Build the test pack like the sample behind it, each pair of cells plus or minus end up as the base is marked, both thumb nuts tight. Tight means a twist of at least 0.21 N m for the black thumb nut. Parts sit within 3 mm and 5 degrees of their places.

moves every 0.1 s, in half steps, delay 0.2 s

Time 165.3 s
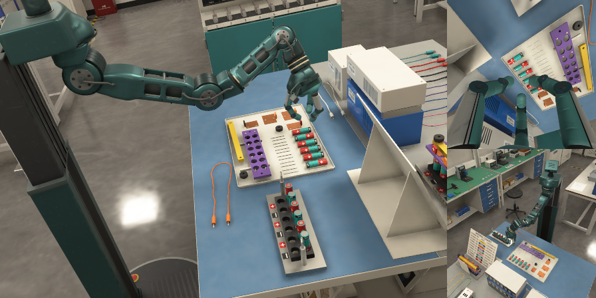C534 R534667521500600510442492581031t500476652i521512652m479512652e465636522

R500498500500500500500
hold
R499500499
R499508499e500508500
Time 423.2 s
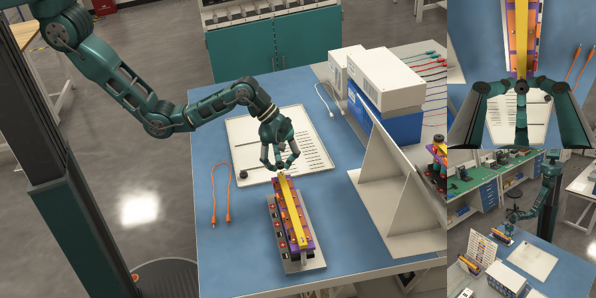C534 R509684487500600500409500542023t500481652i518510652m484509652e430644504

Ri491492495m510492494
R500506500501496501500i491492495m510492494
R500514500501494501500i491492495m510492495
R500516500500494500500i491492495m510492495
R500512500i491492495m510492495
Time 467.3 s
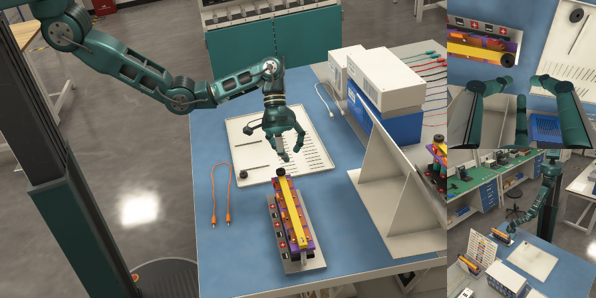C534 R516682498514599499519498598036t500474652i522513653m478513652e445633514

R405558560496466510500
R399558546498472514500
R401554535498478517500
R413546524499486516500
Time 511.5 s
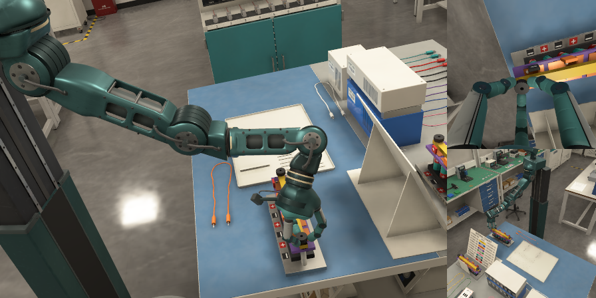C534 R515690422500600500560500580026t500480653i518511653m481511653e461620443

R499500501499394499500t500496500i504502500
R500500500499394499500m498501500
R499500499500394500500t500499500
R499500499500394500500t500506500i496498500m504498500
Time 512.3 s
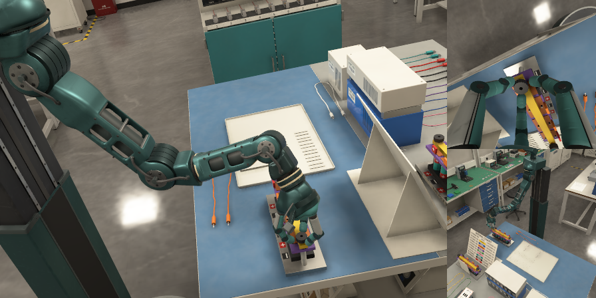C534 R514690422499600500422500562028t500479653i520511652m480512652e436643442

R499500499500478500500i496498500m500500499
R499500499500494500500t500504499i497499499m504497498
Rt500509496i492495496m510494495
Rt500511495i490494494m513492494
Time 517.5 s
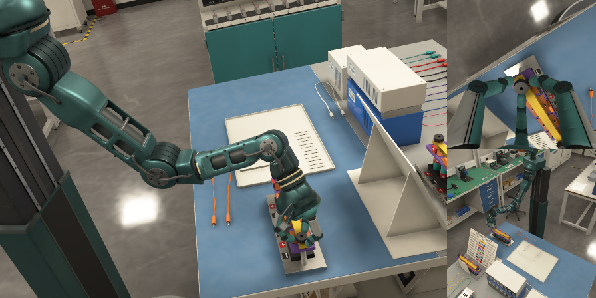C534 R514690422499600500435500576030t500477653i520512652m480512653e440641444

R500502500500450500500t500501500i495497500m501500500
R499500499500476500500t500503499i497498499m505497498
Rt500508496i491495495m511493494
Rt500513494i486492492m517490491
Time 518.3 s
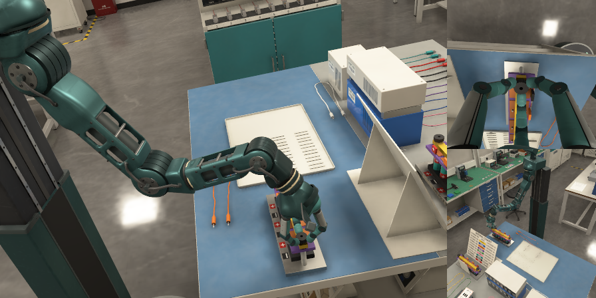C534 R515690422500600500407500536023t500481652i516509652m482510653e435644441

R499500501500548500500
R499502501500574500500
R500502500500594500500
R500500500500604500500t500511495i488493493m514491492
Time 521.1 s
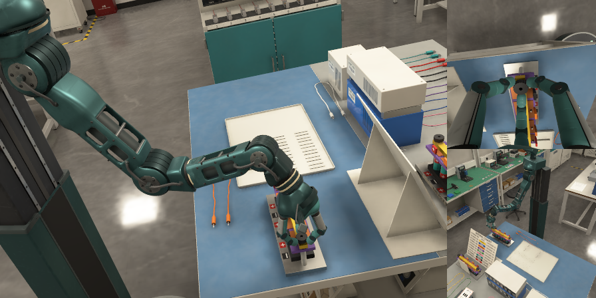C534 R514690422500600500423500563025t500479652i516509652m481511652e436643443

R501500501499606501500i486492492
R500498500500606500500m516491491
R501498499500606500500
R501500499499606501500m516491492
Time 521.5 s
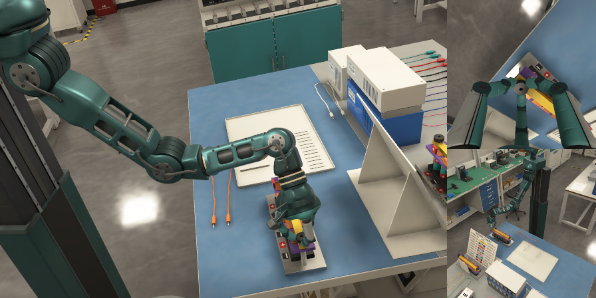C534 R514690422500600501487499599022t500481652i515509652m482510652e446636445

R501498499499604501500t500510496i489494494m513493494
R501498499500588500500t500503498i496498498m504498498
R501498496501562501500t500499500i501500500m499500500
R500498497501514501500t500499500m499501500
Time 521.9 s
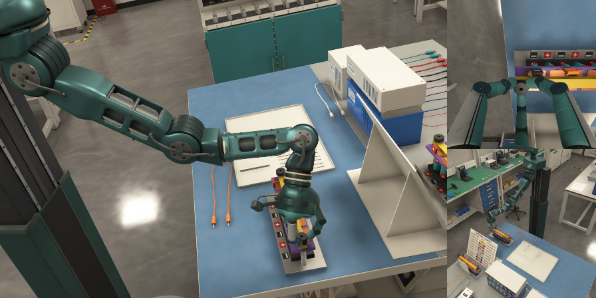C534 R514690422500600499556500583023t500481652i516509652m482510652e459621443

R500498497501466499500t500498500i501500500m498501500
R500502500501426499500t500497500i500500499m498501500
R499500501500404500500t500496500i502501499m497502500
R499500501500396500500m498501500
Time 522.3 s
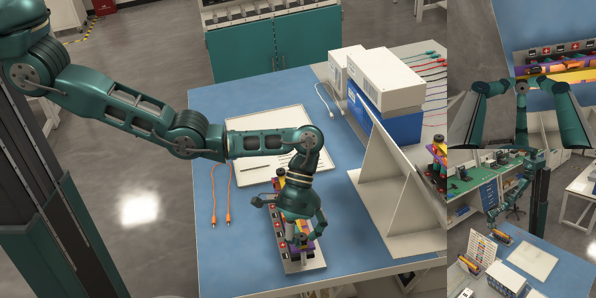C534 R515690422500600500542500591028t500478652i519511653m480512652e457625444

R500500500500394500500t500498500i502501500
R499502499500394500500t500498500i502501500
R499502499499394499500t500502500i499499501m502499500
R499500499499394499500t500504500i497498501m504498500
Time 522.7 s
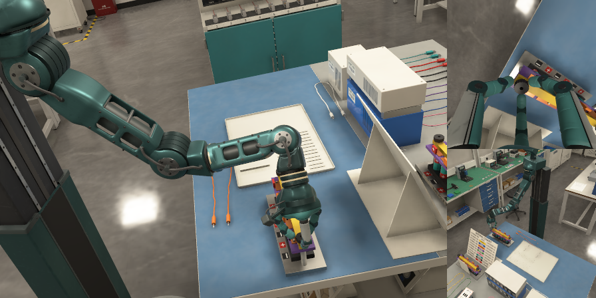C534 R515690422499600500468499595033t500475652i521512652m478513652e444638445

R499500499500398500500t500504500
R500500500500414500500t500504500i495497500m504498500
R500500500501434499500t500505500i495497500m504498500
R499500499501464499500t500499500i498499500m500500499
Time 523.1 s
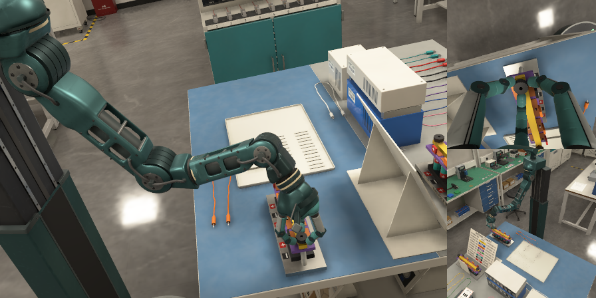C534 R515690422499600499414500550026t500479652i518510653m481511653e436643442

Rt500504498i493496496m506496497
Rt500510495i487493492m513493493
R500500500500500500500t500514494i484491490m517490491
Ri485491491
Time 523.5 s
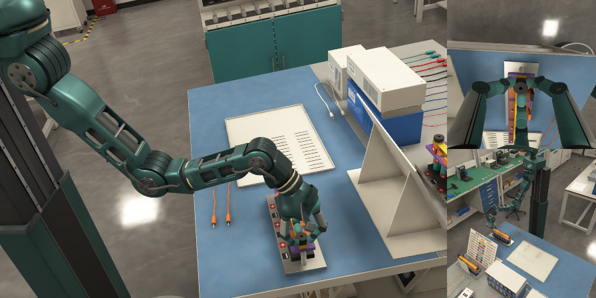C534 R514690422500600500407500536024t500479652i516509653m482511652e434644441

R500500500500504500500
R500500500500524500500
R500500500500548500500
R500500500500574500500
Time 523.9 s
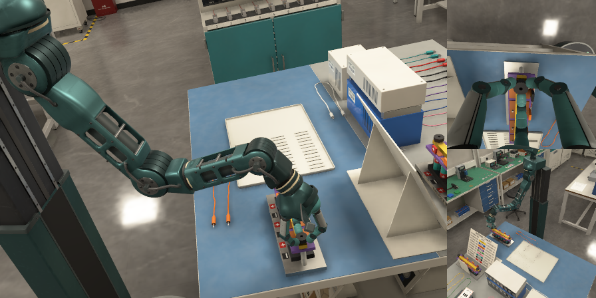C534 R514690422500600500409500542022t500480652i515509652m482510652e435644441

R500500500501594501500
R500500500499604501500
R500500500499606501500
R500500500500606500500
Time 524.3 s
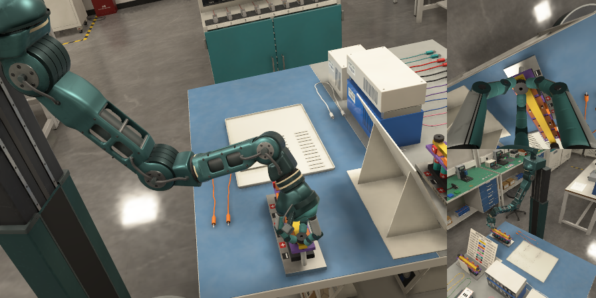C534 R514690422500600500451500587022t500481652i515509652m482510652e441640444

R501500499500606500500
R501500499500606500500
R501500499501604501500t500509496i489493494m512492494
R501500499501586501500t500503498i496498498m504497498
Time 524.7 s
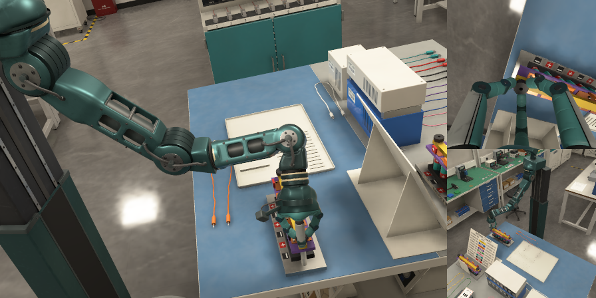C534 R514690422500600500526500597022t500481652i516509652m482510652e453629445

R500500497501564501500t500499500i501500500m499500500
R500500497500538500500t500499500m499501500
Rt500498500i501500500m498501500
Rt500497500i501500499m498501500
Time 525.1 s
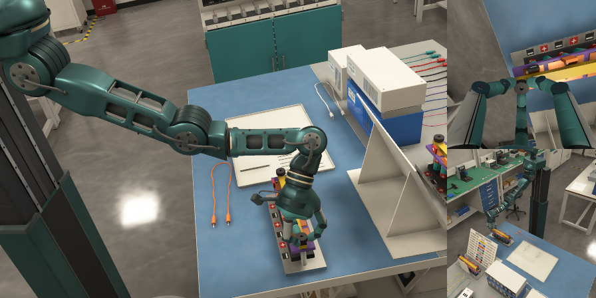C534 R514690422500600500566500575025t500480652i518510652m481511652e462618442

Rt500496500i502501499m497502500
Rm498501500
hold
Rt500499500i502501500
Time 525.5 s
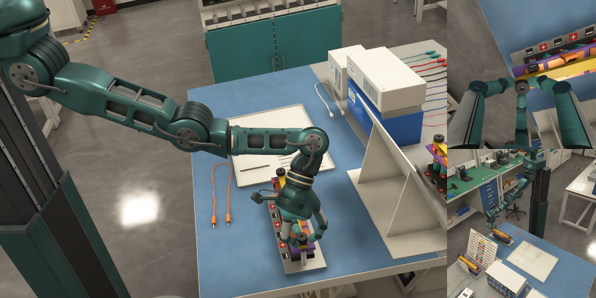C534 R514690422500600500568500573032t500476652i520511652m478513652e463616442

R501500501
hold
Rt500499500i501501500
hold
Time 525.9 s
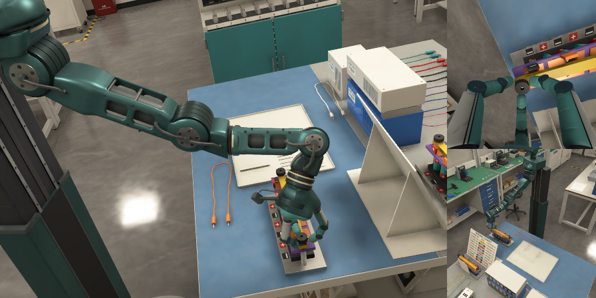C534 R515690422500600500568500573034t500475652i521512652m478513652e463616442

Ri501501501
R501500499500488500500
R501500499500466500500m499500500
R500502500500438500500
R499500501500414500500
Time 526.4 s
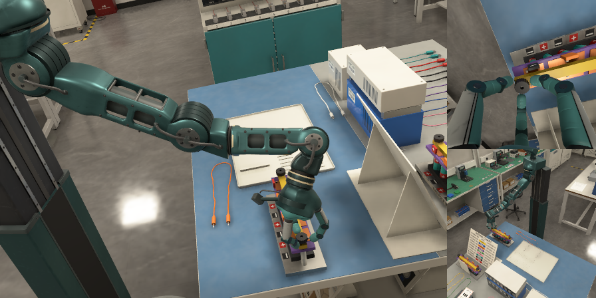C534 R515690422500600500560500580036t500474652i523513653m478513652e461619442

R499500501500398500500
R497500500500394500500
R497502500499394499500
R499502499499394499500
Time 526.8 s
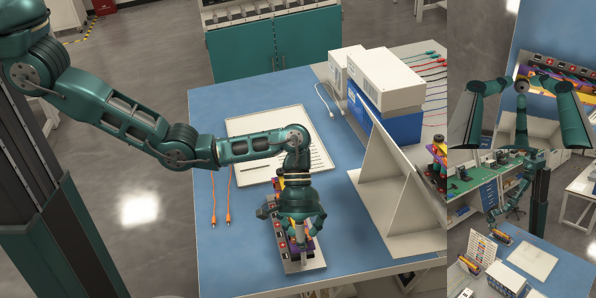C534 R515690422499600501496499600036t500474652i522513653m477513652e449633445

R500500500499394499500
R499500499500394500500
R499500499500406500500t500504501i495497500m504498500
R500500497500424497500
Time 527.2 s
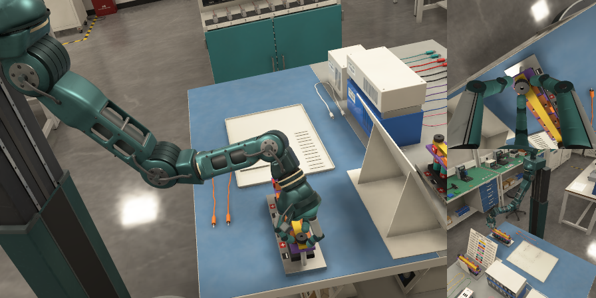C534 R515690422500600500435500576036t500474652i523513653m477513652e440640444

R501500499500450497500t500504500i495497500m504498500
R500500500500476500500t500506500i495497500m504498500
R500500500500506500500i499499500m499500500
R500500500500534500500t500505500
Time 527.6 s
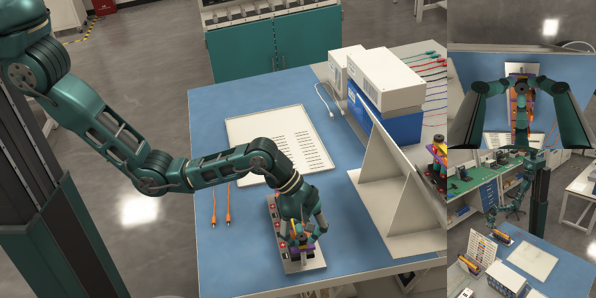C534 R515690422500600499407500536026t500479653i518510653m481511653e435644441

R499502501501562501500t500509495i486492492m514492493
R499502501501586501500t500519489i473485483m526485485
R499500501501602501500t500526483i465480473m533481476
R499500501499608501500i466481474m532482477
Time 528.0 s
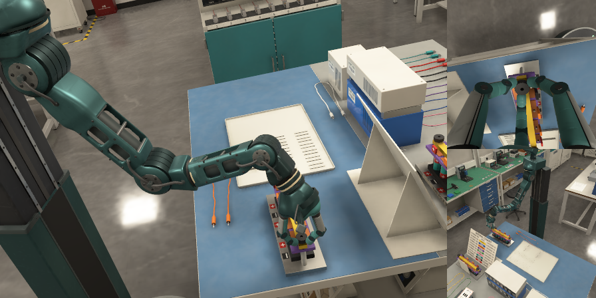C534 R515690422500600500428500570022t500482652i517510652m482510652e438642443

R500498503499608501500t500525485
R501498501499608501500i467481475
R501498501499608501500
R503498503499608501500
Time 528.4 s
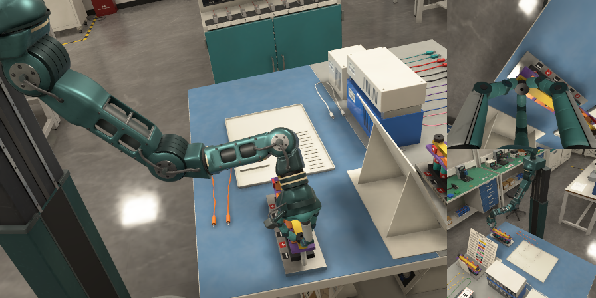C534 R515691422500600501497499600021t500483651i516509652m483510651e449634445

R504498501500596500500
R504498501500578500500
R503498500500552500500
R503498500500526500500
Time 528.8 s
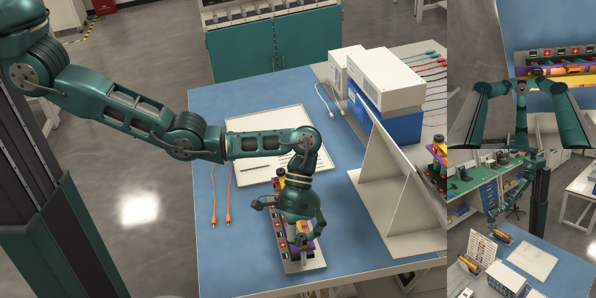C534 R514691422500600500560500580021t500483651i516509652m483510651e461619443

hold
hold
Rt500519490i474484483m525487485
Rt500507497i490494496m509495496
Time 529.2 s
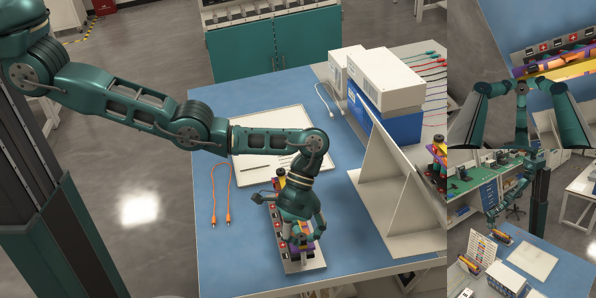C534 R514690422500600500568500573022t500482652i517510652m483510652e463615442

Rt500499500i501500500m499500500
R503498500t500499500
Rt500499499i501501499m499501499
Rt500499499i501501499m498501499
Rt500496499i504502499m496502500
Rt500495500i504502500
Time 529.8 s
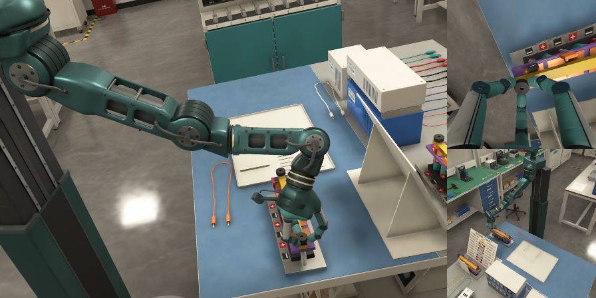C534 R515690422500600500568500573027t500479652i519511652m481511651e464615442

Rm498501501
Rt500498501
R500500500500496500500
R500500500500476500500
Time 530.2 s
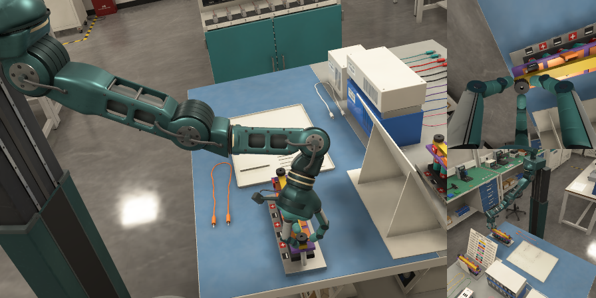C534 R515690422500600500568500573035t500475652i522513652m478513652e464615442

R500500500500454500500
R499502501499430501500
R499500501499416499500
R497500500499408499500
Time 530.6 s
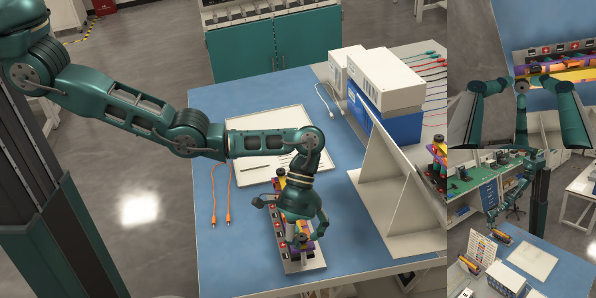C534 R515690422500600501550500587035t500474652i523513652m478513652e460620443

R499500499500408500500
R499502499500408500500
R499502499499410499500t500503500i498499500m502499500
R500500500499420499500t500505500i496498500m503498500
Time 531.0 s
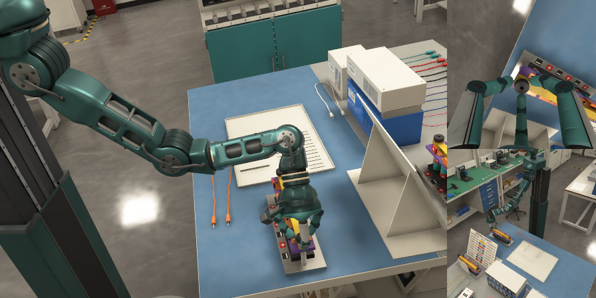C534 R515690422499600500478499598035t500474652i523513652m478513652e446636445

R500498500499438499500t500505500m503498500
R500500500500464500500t500505500i496498500m503498500
R500502500500492500500t500505500i496498500m503498500
R500502500500522500500t500501500i496498500m504498500
